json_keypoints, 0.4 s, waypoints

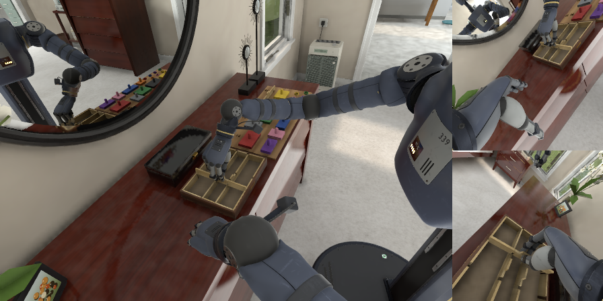R 617 -90 846, 6 2 -100, 34 94 4, 1, tips 15 39 125, 24 55 126, 6 56 125, -10 42 56, -22 42 51. L 539 226 951, 0 0 -100, -77 64 0, 96, tips 15 12 123, 21 -106 124, 4 -106 125, -13 -107 122, -28 -104 102. Base. Camera 443 475 1461, 19 -73 -65, -98 -18 -9
{"right": {"points": [610.5, -92.8, 965.7, 613.5, -99.6, 845.5, 620.7, -80.1, 846.3], "thumb": [15.0, 39.3, 124.8], "index": [24.3, 54.6, 125.8], "middle": [6.4, 55.6, 125.5], "ring": [-10.0, 42.3, 56.1], "little": [-21.6, 41.6, 50.9]}, "left": {"points": [538.6, 225.3, 1071.2, 494.2, 262.7, 951.2, 583.4, 188.5, 951.1], "thumb": [15.0, 12.0, 123.1], "index": [21.1, -105.7, 124.2], "middle": [4.0, -106.2, 125.3], "ring": [-12.6, -106.9, 121.5], "little": [-28.2, -104.4, 102.2]}, "base": [0.0, 0.0, 0.000]}

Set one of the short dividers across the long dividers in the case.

{"right": {"points": [615.2, -94.1, 960.9, 614.8, -99.4, 840.6, 621.7, -80.7, 841.4], "thumb": [16.0, 49.1, 121.8], "index": [22.7, 50.4, 124.1], "middle": [5.8, 51.6, 124.0], "ring": [-10.4, 41.8, 56.6], "little": [-20.9, 40.8, 51.5]}, "left": {"points": [538.7, 225.2, 1071.2, 494.3, 262.6, 951.2, 583.5, 188.5, 951.1]}}
